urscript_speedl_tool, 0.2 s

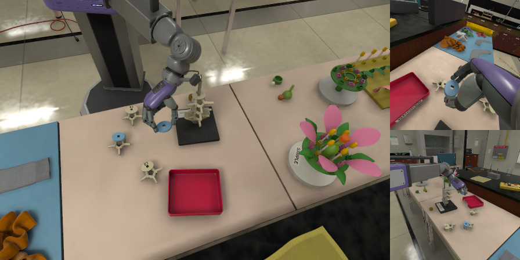R -66 579 362, 16 91 -37, -92 0 -39, 42, tips 15 15 122, 24 72 123, 6 72 123, -8 29 64, -17 31 57. Base. Camera 1551, 5 86 51, 100 -6 0

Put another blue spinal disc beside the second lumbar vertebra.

speedl(in_tool([-0.034, 0.124, 0.201, 0.11, 0.03, -0.25]), a=5)
rq_move(183)
set_thumb([0.000, 0.000, 0.000])
set_index([0.000, 0.000, 0.000])
set_middle([0.000, 0.000, 0.000])
set_ring([0.000, 0.000, 0.000])
set_little([0.000, 0.000, 0.000])
set_base([0.000, 0.000, 0.00])
